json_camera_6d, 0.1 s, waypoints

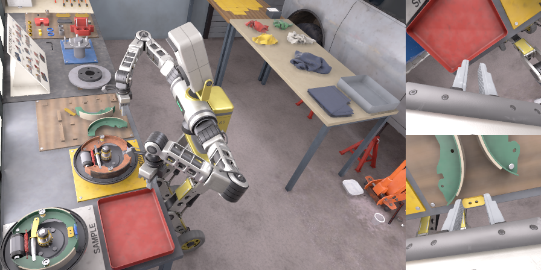R -418 -128 1628, -17 71 68, -39 -68 62, 39. L -186 175 1135, -18 71 68, 45 -55 70, 19. Base. Camera 1165, 18 -71 -68
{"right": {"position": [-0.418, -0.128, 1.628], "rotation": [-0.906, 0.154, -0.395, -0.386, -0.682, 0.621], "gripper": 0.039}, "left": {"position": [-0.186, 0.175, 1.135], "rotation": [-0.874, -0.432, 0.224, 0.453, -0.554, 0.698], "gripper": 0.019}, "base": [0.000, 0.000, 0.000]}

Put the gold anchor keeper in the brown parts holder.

{"right": {"position": [-0.422, -0.130, 1.651], "rotation": [-0.906, 0.154, -0.395, -0.385, -0.686, 0.617], "gripper": 0.029}, "left": {"position": [-0.185, 0.174, 1.136], "rotation": [-0.874, -0.431, 0.225, 0.453, -0.554, 0.699], "gripper": 0.019}, "base": [0.000, 0.000, 0.001]}
